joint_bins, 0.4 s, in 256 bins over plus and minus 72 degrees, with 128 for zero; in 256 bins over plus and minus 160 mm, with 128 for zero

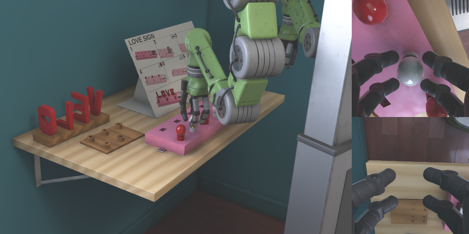R joints 33 -23 79 59 116 152 -27, 405 -408 175, 0 0 -100, -35 94 0, 30, tips 18 -23 146, 18 23 147, -18 23 146, -18 -23 147. L joints -21 -22 36 99 118 149 126, 369 85 79, 0 0 -100, -97 24 0, 25, tips 19 21 147, 18 -21 147, -18 -21 147, -18 21 146. Torso joints 767. Base. Camera -723 1114 732, 69 -60 -40, -64 -76 4

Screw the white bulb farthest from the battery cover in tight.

128 128 128 128 128 128 128 60 128 128 128 128 128 128 128 128 128 128 128 128 128 136 114 137 120 137 192 51 128 128 128 128 128 128 128 128 128 128 128 128 128 128 128 128
